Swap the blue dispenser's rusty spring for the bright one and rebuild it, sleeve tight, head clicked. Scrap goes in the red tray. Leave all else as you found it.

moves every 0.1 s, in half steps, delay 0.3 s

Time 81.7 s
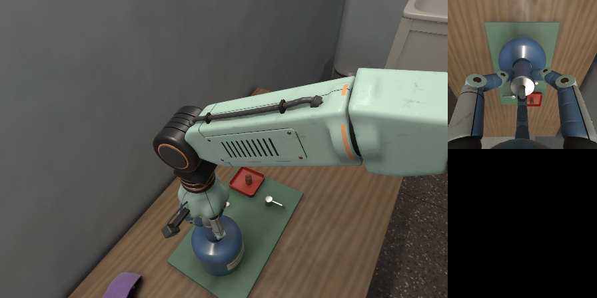C547 R478632322500600500464500593031t500476646i520512646m479512645e553543287

R499502498498600501500
R499502498500602500500
R499502498500602500500
R499502498498604501500
R500502500498600501500
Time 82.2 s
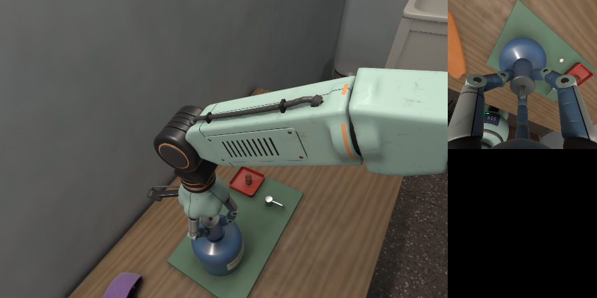C547 R478633322499600500556501583031t500477646i521512646m480512645e553543287

R500502500499590498500
R499502498499574498500t500524488i470480480m530484481
R499500498500542500500t500509496i489493495m511494495
Rt500499500i500501500m499500500
Rt500497500i502502500m497501500
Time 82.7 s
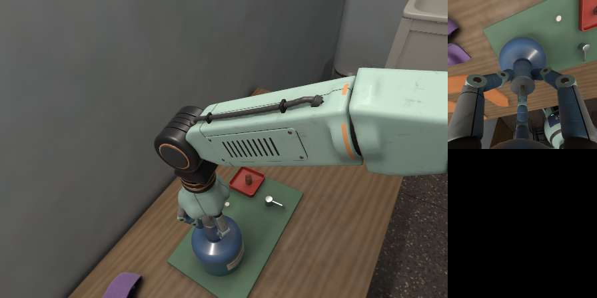C547 R478633322500600500600500505031t500476646i521512646m480512645e553543287

Rt500496500i503502500m496502500
R500502500
hold
Ri501501500
R500500500500496500500t500499500i501501500m499500500
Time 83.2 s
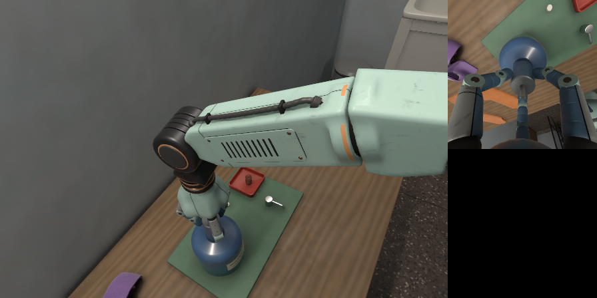C547 R478633322500600500599500486038t500473646i524514647m477514646e553543287

R500500500500470500500t500498501i501501500m498500501
R500500500500440500500
R498500501500418500500i501500500
R498500501500404500500m499501500
R500500500501398502500
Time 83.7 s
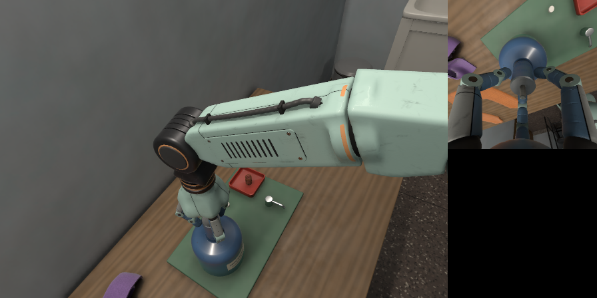C547 R478633322500600500600500496043t500470646i526515647m475515646e553543287

R500498500501398502500
R500498500500396500500
R500500500502394499500
R501502502500396500500
R500500500500396500500
